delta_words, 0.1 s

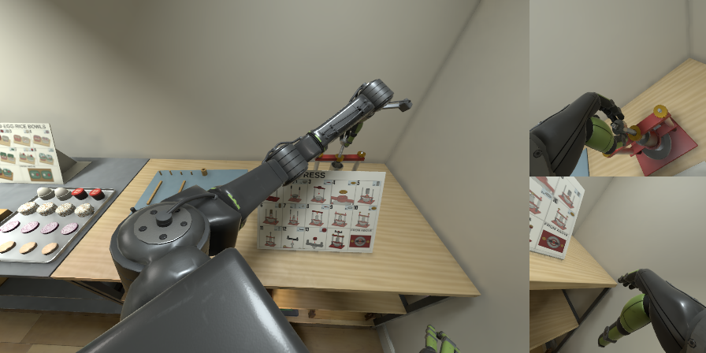R 352 575 27, 46 81 36, 64 -58 50, 96, tips 15 -12 123, 21 106 124, 4 106 125, -13 107 122, -28 104 102. L 307 354 585, -1 100 0, -6 0 -100, 25, tips 14 -27 125, 24 -66 125, 6 -68 126, -9 -40 65, -21 -39 59. Base. Head 51 43. Camera 646, 0 68 74, 100 0 0

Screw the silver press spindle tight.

R left 1t500500500i500500500r500500500 L left 2 cw 25 close 18t502487496i499504498m500507497r500500497l500500497 B500500500 E499500
